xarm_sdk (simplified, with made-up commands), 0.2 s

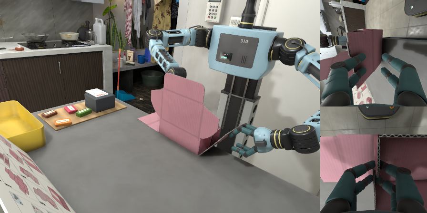R 444 -108 862, 10 5 -99, 4 100 5, 0, tips 18 -1 128, 19 12 128, -19 6 127, -19 -6 127. L 466 217 917, -4 -88 -47, 5 47 -88, 34, tips 19 25 131, 19 -25 131, -19 -25 131, -19 25 131. Base. Camera 1186 432 1334, -71 -58 -40, -66 75 8
right.set_servo_cartesian([443.9, -108.2, 862.2, 177.1, 5.4, 177.2])
right.set_gripper_position(0)
right.move_thumb(18.4, -1.0, 127.8)
right.move_index(18.6, 11.7, 128.4)
right.move_middle(-18.6, 6.5, 126.9)
right.move_ring(-18.6, -6.4, 127.1)
left.set_servo_cartesian([466.2, 217.0, 916.5, -118.1, 1.5, 176.6])
left.set_gripper_position(257)
left.move_thumb(19.0, 25.3, 130.6)
left.move_index(18.6, -24.7, 130.7)
left.move_middle(-18.6, -24.6, 131.1)
left.move_ring(-18.6, 24.7, 131.1)
base.move(0.0, 0.0, 0.0)

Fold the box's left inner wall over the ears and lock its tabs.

right.set_servo_cartesian([443.6, -108.5, 857.4, 177.2, 4.9, 177.3])
right.move_thumb(18.4, 15.1, 117.4)
right.move_index(18.6, -14.2, 113.5)
right.move_middle(-18.6, -17.5, 110.9)
right.move_ring(-18.6, 17.6, 112.0)
left.set_servo_cartesian([462.7, 168.8, 934.3, -120.3, 0.6, 176.8])
left.set_gripper_position(258)
left.move_thumb(19.0, 25.4, 130.7)
left.move_index(18.6, -25.0, 130.8)
left.move_middle(-18.6, -25.1, 130.8)
left.move_ring(-18.6, 24.7, 130.8)
